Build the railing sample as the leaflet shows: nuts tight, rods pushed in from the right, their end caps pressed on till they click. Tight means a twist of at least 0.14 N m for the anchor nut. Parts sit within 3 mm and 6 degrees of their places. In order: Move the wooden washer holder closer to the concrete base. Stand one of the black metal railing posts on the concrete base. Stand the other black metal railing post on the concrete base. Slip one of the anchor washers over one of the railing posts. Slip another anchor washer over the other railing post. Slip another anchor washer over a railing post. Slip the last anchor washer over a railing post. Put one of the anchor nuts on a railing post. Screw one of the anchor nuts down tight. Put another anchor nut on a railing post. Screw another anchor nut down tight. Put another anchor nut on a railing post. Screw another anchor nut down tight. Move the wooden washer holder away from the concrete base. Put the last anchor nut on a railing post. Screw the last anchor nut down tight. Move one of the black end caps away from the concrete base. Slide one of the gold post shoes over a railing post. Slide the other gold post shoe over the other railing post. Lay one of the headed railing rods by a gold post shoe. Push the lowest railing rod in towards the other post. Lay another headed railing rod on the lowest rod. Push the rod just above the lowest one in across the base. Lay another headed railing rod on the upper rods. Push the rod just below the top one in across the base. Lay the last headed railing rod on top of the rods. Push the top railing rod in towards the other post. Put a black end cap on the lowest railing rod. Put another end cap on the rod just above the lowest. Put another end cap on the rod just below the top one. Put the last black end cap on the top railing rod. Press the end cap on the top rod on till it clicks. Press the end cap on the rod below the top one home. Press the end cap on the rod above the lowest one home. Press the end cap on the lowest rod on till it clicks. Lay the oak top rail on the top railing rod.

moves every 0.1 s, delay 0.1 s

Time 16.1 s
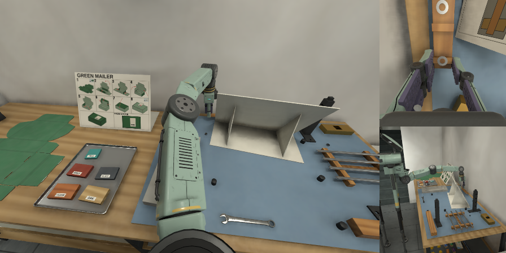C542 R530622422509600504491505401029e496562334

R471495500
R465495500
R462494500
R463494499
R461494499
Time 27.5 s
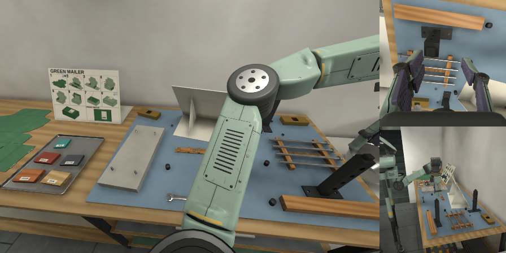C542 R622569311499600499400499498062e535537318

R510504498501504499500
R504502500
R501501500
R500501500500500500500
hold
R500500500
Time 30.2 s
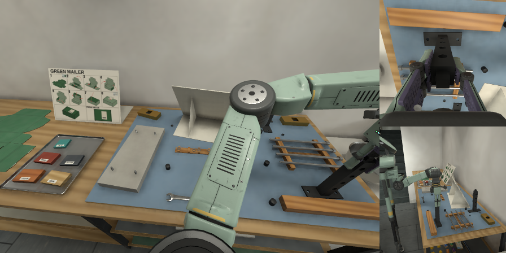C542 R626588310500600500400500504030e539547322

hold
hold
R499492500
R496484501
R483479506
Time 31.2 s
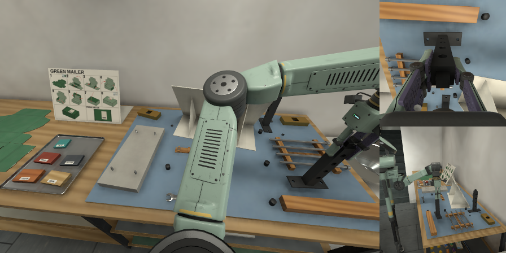C542 R608579317501600501400500505029e521542326

R449491518499502501500
R449491518
R448491518500501500500
R447492519
R448492519500501501500e453500491
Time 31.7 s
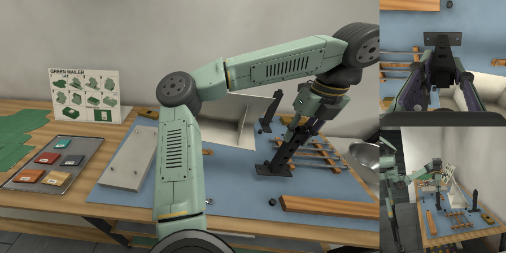C542 R580576327501600500400501507029e494544328

R448492519500501501500e453496486
R448492518500501501500e455497484
R447492518500501500500e455496480
R449493518500501500500e458494477
R448493519500501500500e461500479
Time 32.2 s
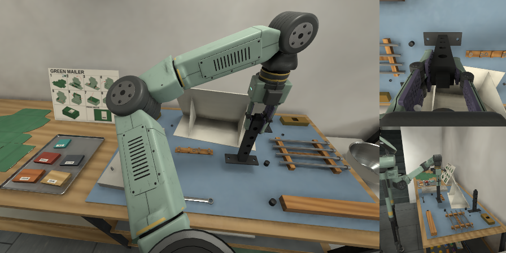C542 R551572337500600500400500509029e468544321

R449494518500501501500e465498477
R449495518500501501500e467495474
R448495518500501501500e470498475
R448495519500501500500e473494473
R447495519500501500500e476496474
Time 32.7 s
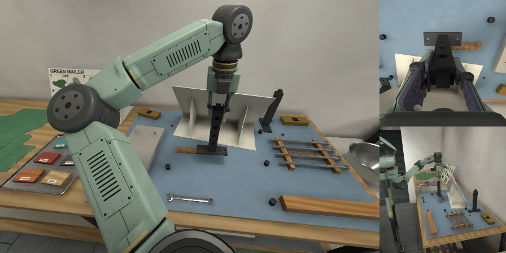C542 R523570347500600500401500511029e449543308

R448495518500501500500e480503481
R448497518500501500500e483501481
R448499519500501500500e485495479
R450498518501501501500e488498483
R448499519501501501500
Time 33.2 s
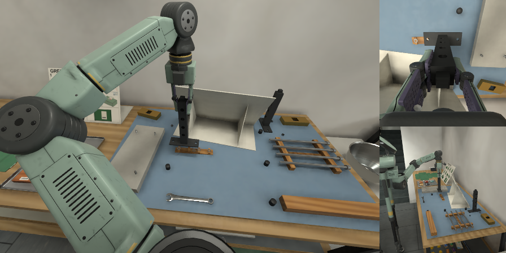C542 R494569357501600499401501513029e438542295

R449501518500501500500
R448501519500501500500e495496489
R449502518e497493491
R449502518500501501500e499499497
R454504517
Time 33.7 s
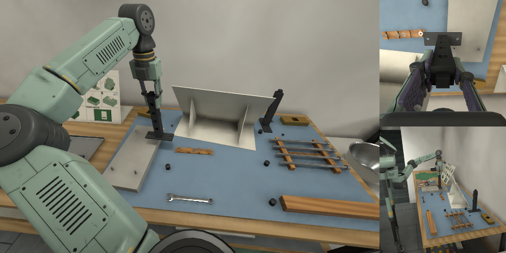C542 R465570367501600500401501515029e433542290

R463504514501501500500
R473502510
R483500506
R492499504
R497499502
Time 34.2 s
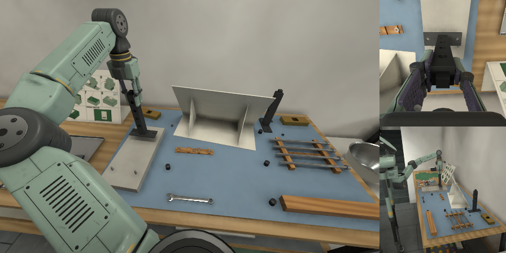C542 R447572374501600500401501517029e433544291

hold
R500498500
hold
hold
R501499504
R502500510
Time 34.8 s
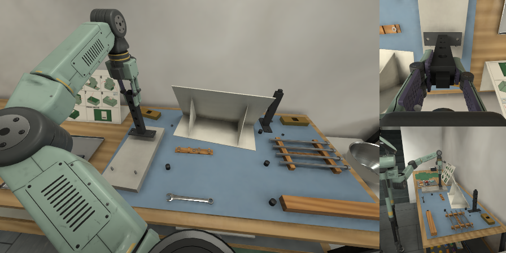C542 R446573375500600500401500516029e433545291

R503501515499501501500
R503502516
R502503512
R501505506
R500505502
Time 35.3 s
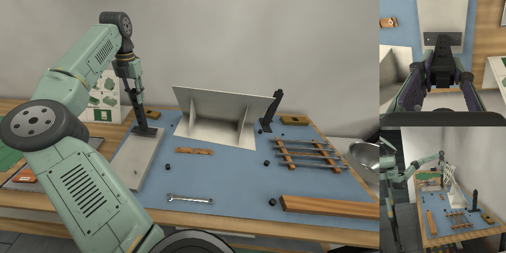C542 R447575382499600499402500517029e438545298

R500505500
R500503499
R500501499
hold
hold
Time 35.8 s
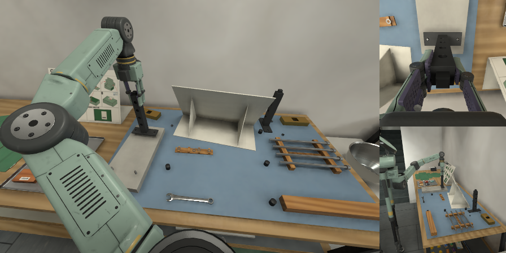C542 R447577382500600500401500517029e437547298

hold
R500502500
R500505500
R500506499
R500505499
hold
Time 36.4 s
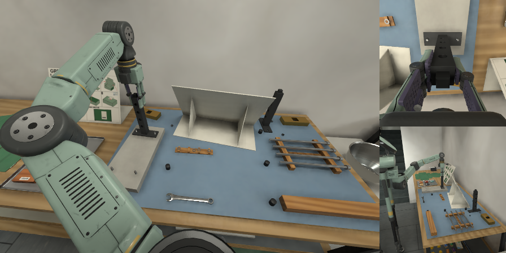C542 R447580382500600500401500517029e436548297

hold
hold
R501500500500500500522
hold
hold
R500501500
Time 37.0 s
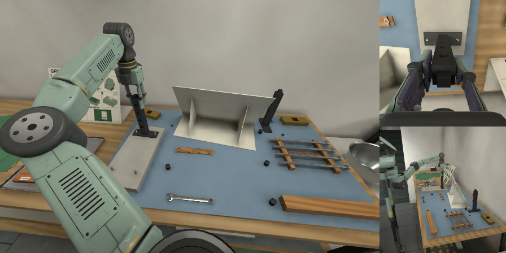C542 R447581382500600500401500517038e436548297

hold
hold
hold
hold
R500493500
R500485500
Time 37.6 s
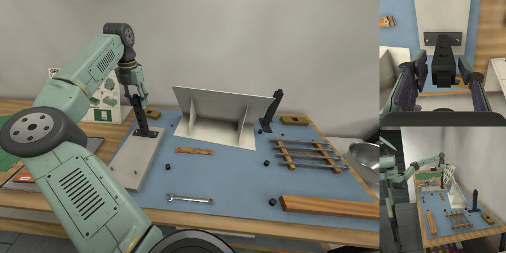C542 R447581382500600500401500517052e436548297

R500473500
R500465500501500500500
R501463500504500500500
R501463501509500500500
R499466501513500499500
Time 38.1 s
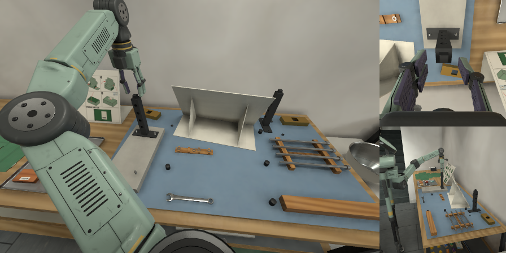C542 R447564382500600504401499517052e440541298

R499468501515500498500
R500469502517500498500
R501470502517500498500
R500468501517500498500
R500468501516500498500
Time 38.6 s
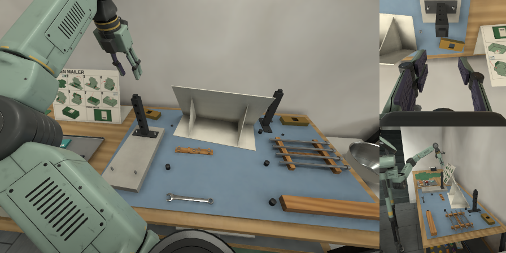C542 R447546383503594533401497517052e435536287

R500470501516500499500
R500474501514500499500
R500482501510500499500e493506493
R500489501507500499500e494508499
R500496501
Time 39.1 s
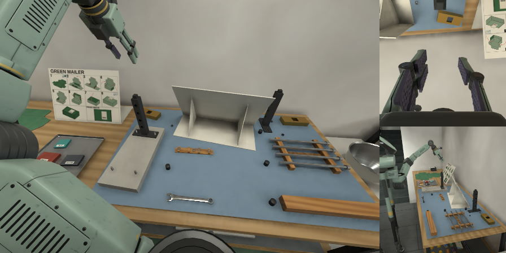C542 R447533383504583555401495515052e431536279

hold
R500500500
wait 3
B501499500
B502493500
B504485500
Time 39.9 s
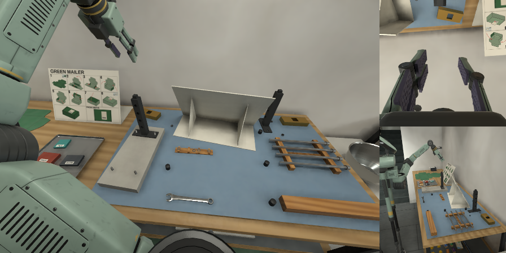C542 R447532384505582557401495515052e430538279

B507477500
B509471500
B511466500
B511464499
B511462499
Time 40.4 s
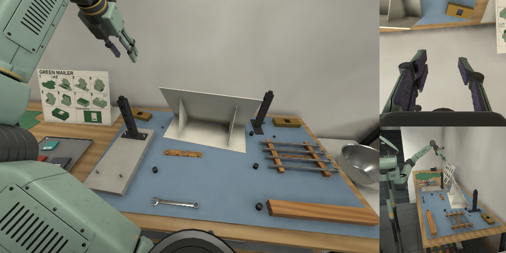C542 R447532384505582557401495515052e428538278

B511462500
B511464500
B510469500
B508474500
B506480500
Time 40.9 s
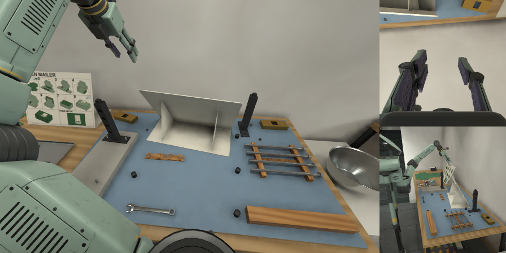C542 R447532384505582557401495515052e428538278

B504487500
hold
hold
hold
hold
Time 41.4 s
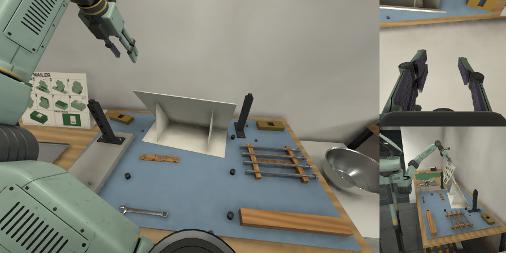C542 R447532384505582557401495515052e430538279

hold
hold
hold
R509502501499497498510
R519504502497494495500
R530506503495491492500
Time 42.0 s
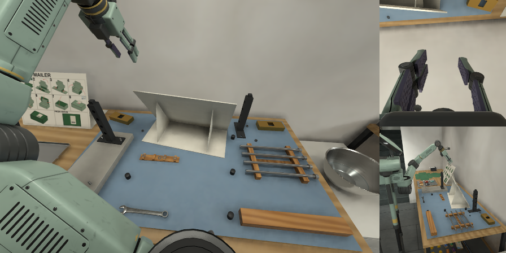C542 R449533384505582556401497513053e430537279

R539507504493488490500
R544508505492487489500e514498523
R547509506492486489500e515503528
R546509506492486490500e517501526
R546509505492486490500
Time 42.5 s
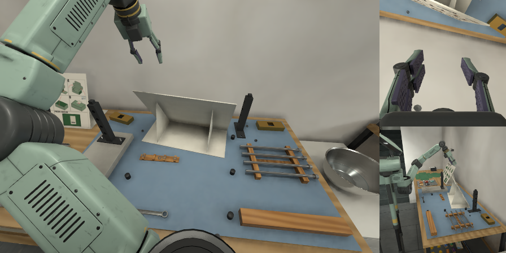C542 R469537386509588547402515491062e437536289

R546509505492486490500
R545509505492486491500
R546510506491485491500
R545511506491485492500
R545511505492485492500
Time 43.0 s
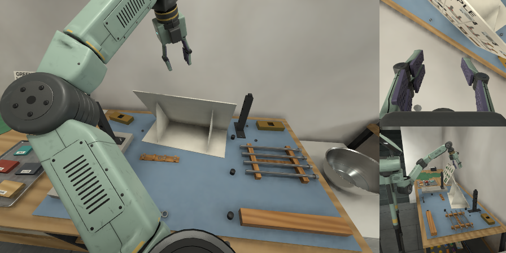C542 R492541389513592537410527464062e448533301

R545511505492485492500
R545512505491485493500
R544513505491485494500
R544514505491485494500
R544514505491485494500
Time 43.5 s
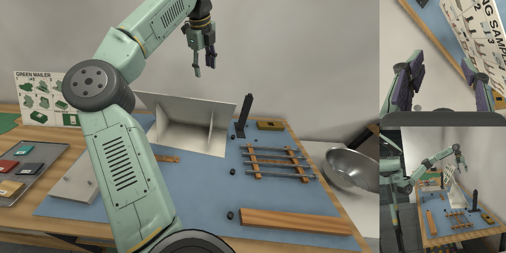C542 R517548392517595525429529436062e463532312

R543515506491485494500
R544516506491484495500
R544518505490484495500
R543518505490484496500
R542519505491485496500
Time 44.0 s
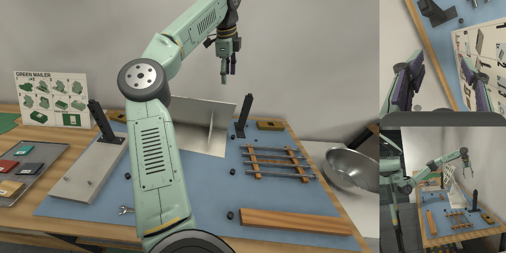C542 R543557395521597511457520412062e482535322

R542520505491485497500
R538520504491485497500
R534519504492487498500
R526515503494490499500
R517510502496493499500
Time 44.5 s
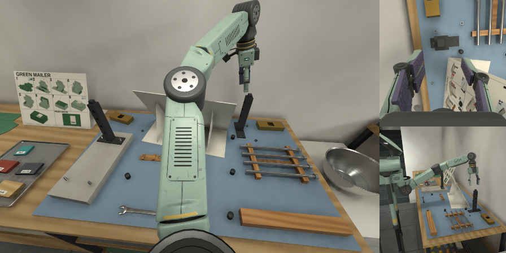C542 R565568397525597500485504401062e503541328

R508505501498496499500
R503502501
hold
hold
hold
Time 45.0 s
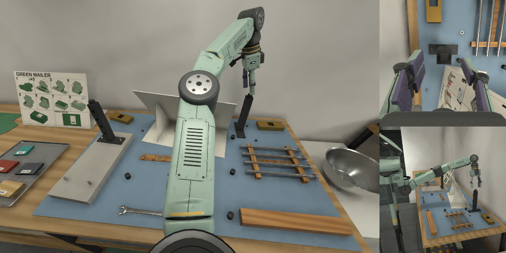C542 R570571398526597498492500400062e508543328

R501507500
R503515499
R504525499
R504529499
R504527499499499500500
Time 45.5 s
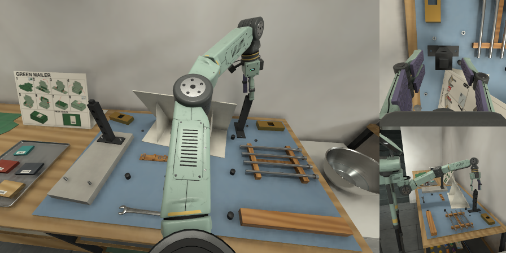C542 R571579398526597498491500400062e505546329

R503521499
R502515499
R501509500
R501504500
hold
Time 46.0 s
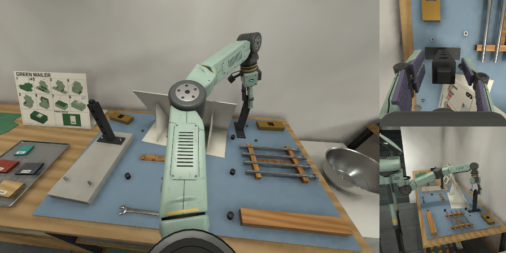C542 R573588397525597497492499400062e501550331

hold
R500500500500500500460
R500500500500500500460
R500500500500500500460
R500500500500500500460
R500500500500500500460
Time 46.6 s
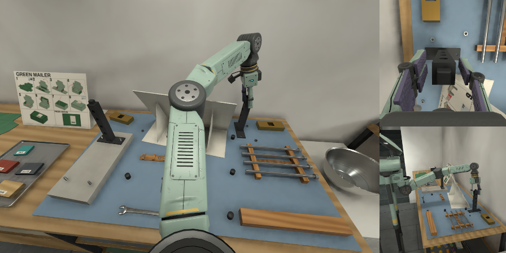C542 R573588397525597497492499400049e501551331

R500500500500500500460
hold
hold
hold
hold
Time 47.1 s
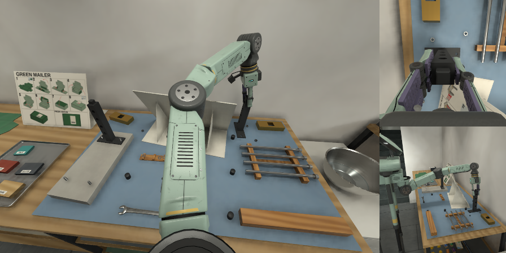C542 R573588397526597497492499400030e501551331

hold
hold
R500493500
R499485497
R499476485
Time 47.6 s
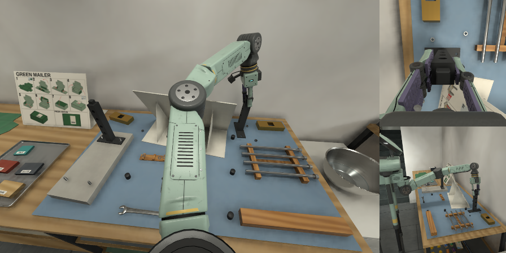C542 R572588397525597497492499400030e501550331

R497470472501500499500
R496472461e468486492
R495476454
R495480451
R495482450
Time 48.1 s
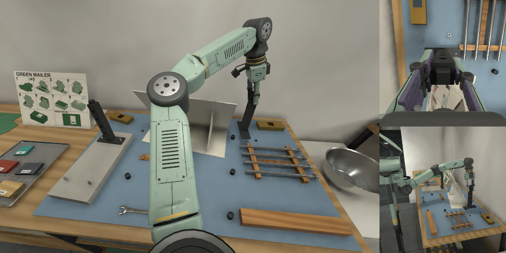C542 R571575381526597499493501400030e488543327

R496484447
R496488448e477496491
R495494450e479506496
R495499453e481505495
R496503459
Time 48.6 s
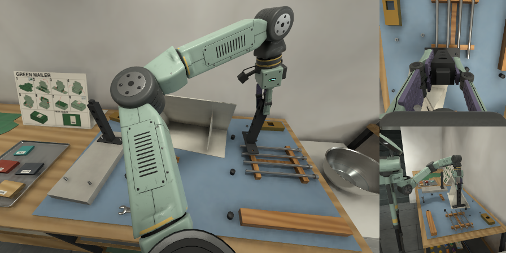C542 R569569353526597499493501400030e474539321

R497505467
R498504479
R499502488
R500500494
hold
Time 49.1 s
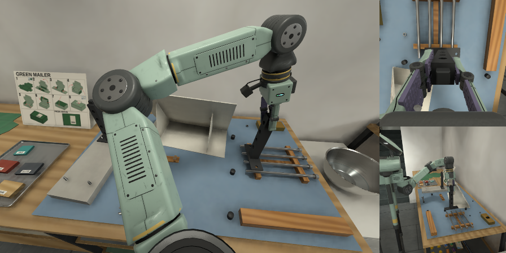C542 R567572338526597498492500400030e467539318

hold
hold
B499501500
B498505500
R499498499 B496509500
B494514500
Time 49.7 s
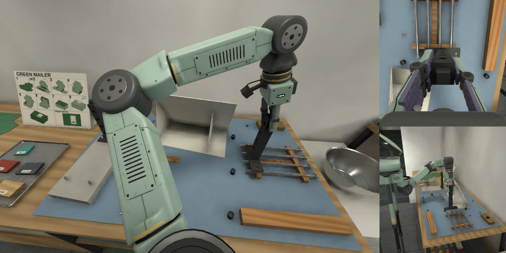C542 R567572338526597498492500400030e467539318

B491518500
B489522500
B487526500
B486530501
B484533501
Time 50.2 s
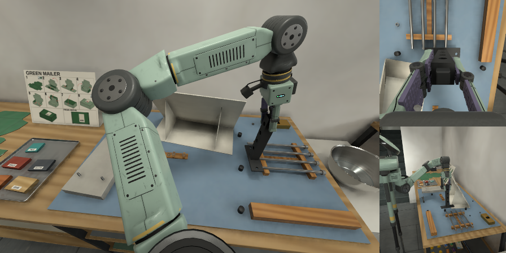C542 R567572337526597498492500400030e467539318

B483535500
B482538500
B481540500
B480542501
B480542501
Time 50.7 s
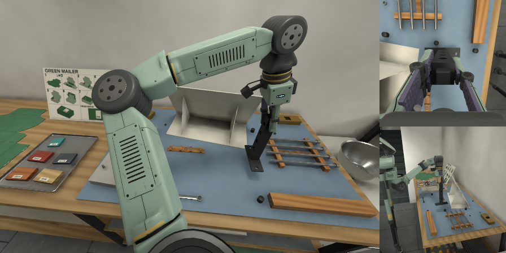C542 R567572337526597498492500400030e465539317

B479543500
B479543500
B479543500
B481541501
B482538501
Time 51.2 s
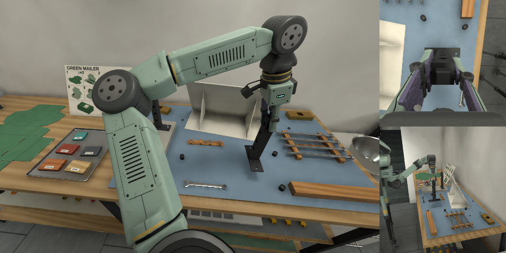C542 R567572337526596498492500400030e467539318

B482538500
B483535500
B484532500
B486528500
B488525500
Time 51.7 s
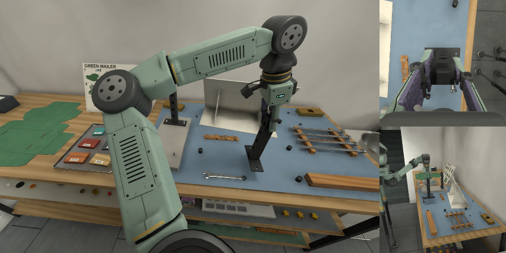C542 R567572337526596498492500400030e467539318

B491521501
B493516501
B494512500
B496507500
hold
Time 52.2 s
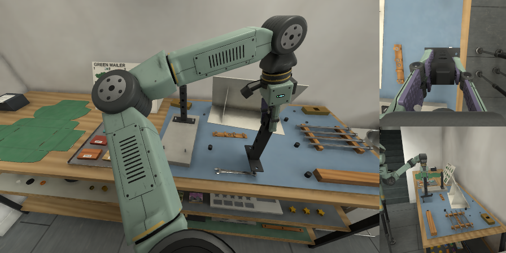C542 R567572337526596498492500400030e467539318

hold
hold
hold
hold
R496498501502505500500
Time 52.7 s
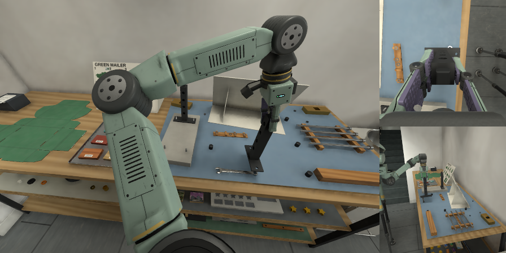C542 R567572337526597498492500400030e467539318

R491497502503510500500
R487496502504514501500
R486496502506517501500
R487497501506518501500
R487496501505518500500
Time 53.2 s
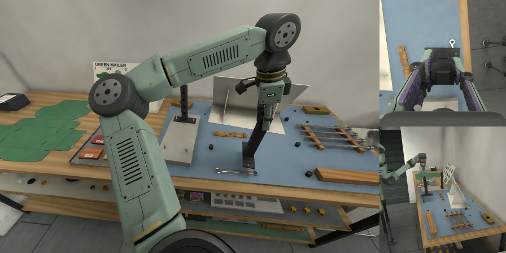C542 R562571338525597499473506404030e464542318

R488496501505518501500
R489496501506518501500
R489496500506518501500
R489497500505518501500e495511502
R489496501505518501500
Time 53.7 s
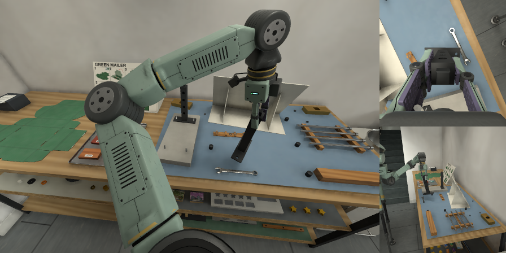C542 R556570339524597501441516421030e460546318

R489496501505518501500
R489496500505518502500
R489497500506518502500
R489497501506518501500e491497493
R488496501505518501500e490494491
